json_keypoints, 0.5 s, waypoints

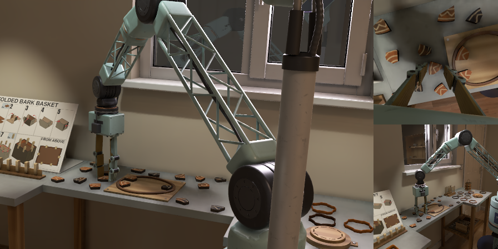R 718 -536 32, 0 0 -100, -94 35 0, 59. Base. Camera -64 946 586, 29 -93 -21, -95 -31 5
{"arm": {"points": [718.5, -535.8, 152.0, 755.1, -549.6, 31.8, 680.7, -521.9, 32.1]}, "base": [0.0, 0.0, 0.000]}

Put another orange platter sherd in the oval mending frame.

{"arm": {"points": [718.4, -535.9, 150.5, 747.2, -546.8, 30.4, 688.8, -525.1, 30.6]}, "base": [-0.1, 0.0, 0.000]}
